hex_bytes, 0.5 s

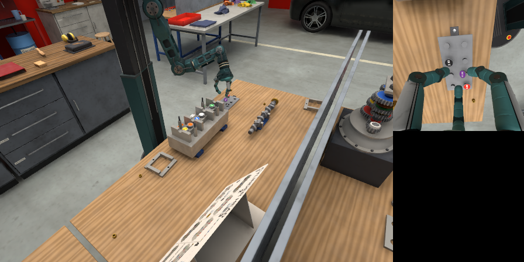R 136 698 1189, 0 100 0, -33 0 94, 41, tips 0 -29 153, 25 14 152, -25 15 152. Base. Camera 799, -4 65 76, 100 6 0

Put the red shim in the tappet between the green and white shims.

800800800800800800B87800800800800800800800800800ADC807845
